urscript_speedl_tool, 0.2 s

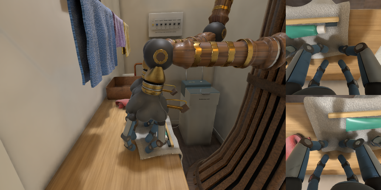R -20 316 534, -21 98 0, -70 -15 -70, 51, tips 0 -36 179, 35 0 179, 0 35 179, -34 0 179. L -17 317 387, -21 98 0, 68 14 -72, 51, tips 0 35 179, 34 0 179, 0 -36 179, -36 0 179. Base. Camera 1202, -1 36 93, 100 3 0

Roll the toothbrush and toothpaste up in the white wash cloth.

speedl(in_tool([-0.027, 0.024, 0.006, -0.07, -0.05, 0.00]), a=5) # right
rq_move(183) # right
set_thumb([0.000, 0.005, 0.000]) # right
set_index([0.005, -0.001, -0.002]) # right
set_middle([0.000, 0.000, 0.000]) # right
set_ring([0.000, 0.000, 0.000]) # right
speedl(in_tool([-0.027, -0.027, 0.007, 0.09, -0.07, 0.00]), a=5) # left
rq_move(187) # left
set_thumb([0.000, 0.000, 0.000]) # left
set_index([0.000, 0.000, 0.000]) # left
set_middle([0.000, 0.000, 0.000]) # left
set_ring([0.000, 0.000, 0.000]) # left
set_base([0.000, 0.000, 0.00])
